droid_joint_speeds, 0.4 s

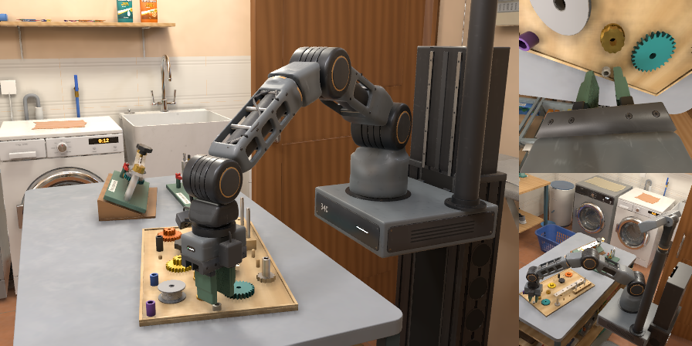R joints -30 58 64 0 58 95, 570 292 44, 0 0 -100, -91 -42 0, 27. Torso joints 537. Base. Camera 804 1060 439, -36 -90 -24, -93 38 0

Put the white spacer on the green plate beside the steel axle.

[-0.01, 0.01, 0.00, 0.00, -0.01, 0.01, 0.72, 0.000, 0.000, 0.000, 0.000]
